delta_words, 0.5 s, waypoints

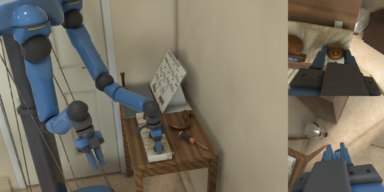R -218 777 930, 26 93 -27, -73 0 -69, 24. L 19 948 1253, 10 99 2, 13 0 -99, 51. Base. Camera 1009, -3 47 88, 100 6 0

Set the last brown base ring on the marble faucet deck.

R right 0 L right 3 tipleft 2 close 8 B500500500
